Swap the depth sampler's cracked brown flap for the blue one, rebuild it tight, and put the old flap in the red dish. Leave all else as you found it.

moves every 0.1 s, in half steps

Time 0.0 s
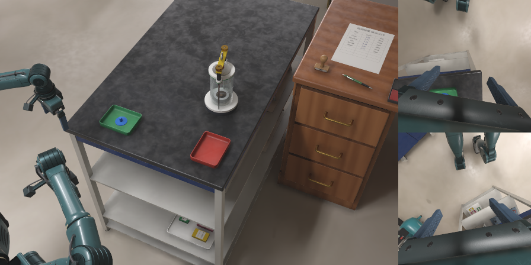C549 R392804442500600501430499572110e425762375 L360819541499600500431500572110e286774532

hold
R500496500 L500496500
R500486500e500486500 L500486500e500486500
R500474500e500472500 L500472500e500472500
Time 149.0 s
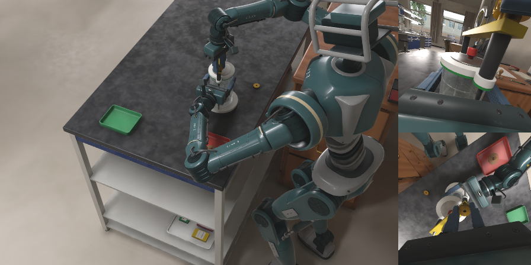C549 R508793578500600500425500434024e576748609 L513818596543499590590499457089e491800473

R500500500500618500500
R500500500500618500500
R501500502502618499500
R501500502502618499500
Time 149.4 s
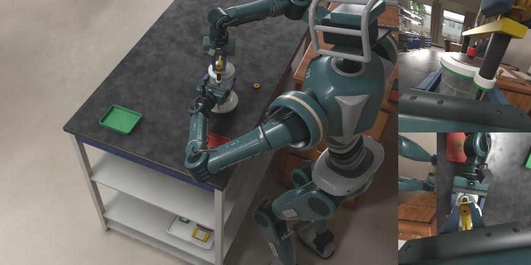C549 R507793578500600500402500518024e576747608 L513818596543499590590499457089e491800473

R501500502502616499500
R503500500503616500500
R503500500503618500500e505482496
R503500500500618500500
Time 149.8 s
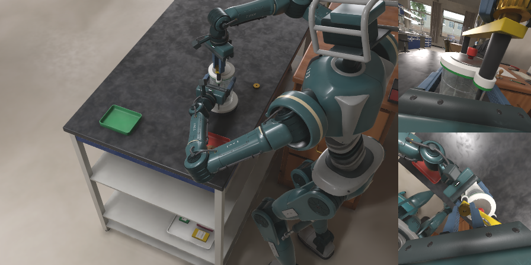C549 R507793578500600500452500588024e577744608 L513818596543499590590499457089e490800473

R503500500500616500500
R503500500502616499500 L500502500
R503500500502618499500
R503500500502618499500
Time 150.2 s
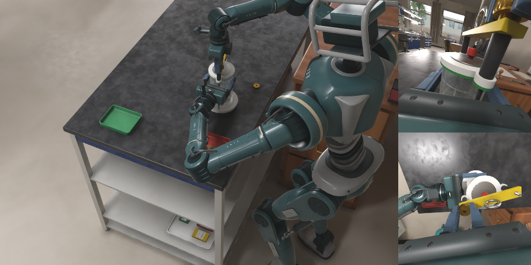C549 R507793578499600500539501592024e577741607 L513818596543499590590499457089e490800473

R503500500502616499500
R502500499502616499500e504478489
R502500499502616499500
R502500499502618499500
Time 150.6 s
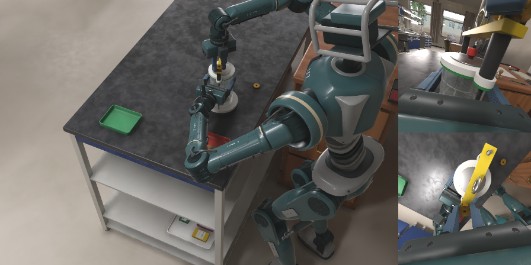C549 R507793578499600500596501527024e578737605 L513818596543499590590499457089e491800473

R502500499502618499500
R502500499500616500500
R502500499500616500500
R502500499500608500500
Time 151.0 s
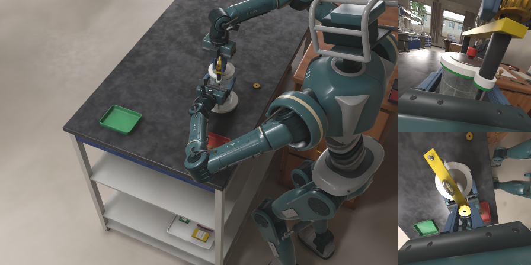C549 R507793578499600500581501442024e578733603 L513818596543499590590499457089e491800473

R502500499500568500500
R500500500500516500510
R500500500500454500500
R500500500500406500500
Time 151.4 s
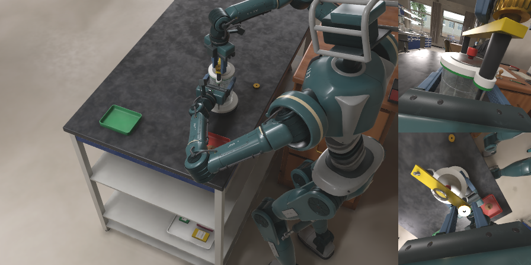C549 R508793578500600500572500431034e579733603 L513818596543499590590499457089e491800473

R500500500500386500500
R498500501500382500500
R498500501500382500500
R498500501500384500500
